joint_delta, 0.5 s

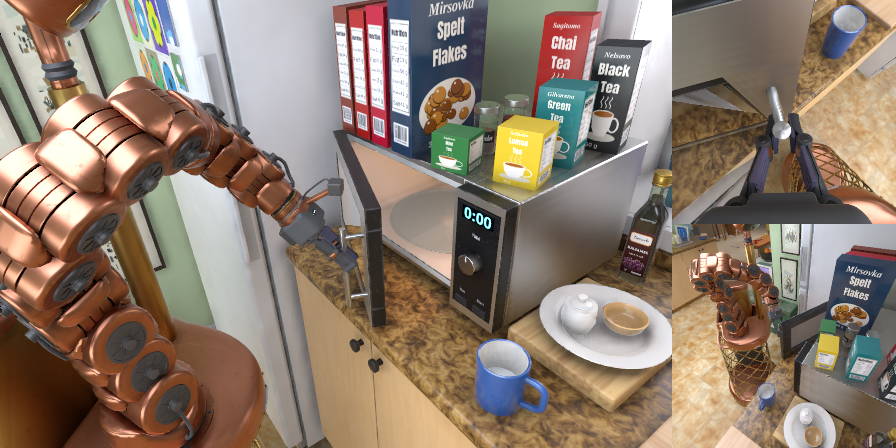R joints -68 -5 19 36 -85 25 -69, 339 258 171, 65 7 -76, 11 -99 0, 11. Torso joints 581. Camera 506 -399 657, -23 82 -52, 97 21 -9

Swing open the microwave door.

R239502471482716558734489 T501
